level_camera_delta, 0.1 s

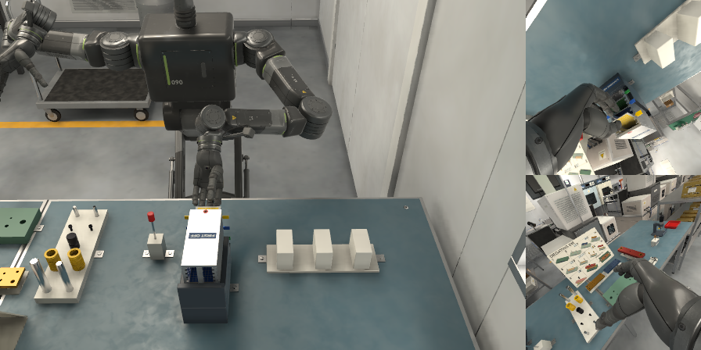R -628 623 1108, 37 62 -69, -89 2 -46, 96, tips 15 -12 123, 21 106 124, 4 106 125, -13 107 122, -28 104 102. L -129 806 878, -1 0 -100, 1 -100 0, 15, tips 13 -32 124, 21 -63 125, 4 -62 125, -13 -63 122, -28 -66 109. Base. Camera 966, 0 64 77, 100 1 0

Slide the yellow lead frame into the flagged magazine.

R500500500 L501506509506499500501t500500500i500500500m500500500r500500500l500501500 B500500500
